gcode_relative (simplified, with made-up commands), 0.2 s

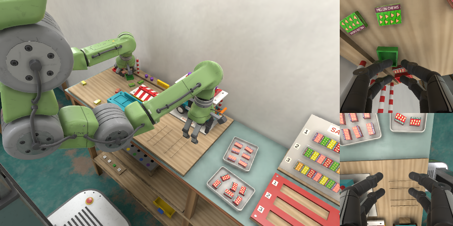R 463 -322 123, 0 0 -100, -100 -1 0, 50, tips 19 -33 147, 18 33 147, -18 33 147, -18 -33 147. L 610 262 50, 21 42 -88, -89 45 0, 15, tips 18 16 146, 18 -15 147, -18 -15 147, -18 15 146. Base. Camera -24 -585 732, 56 46 -69, 66 -75 4

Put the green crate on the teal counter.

T1 G91 G1 X0.0 Y0.0 Z0.0 A0.0 B0.0 C0.0 S50.1
T2 G91 G1 X0.1 Y0.2 Z-8.1
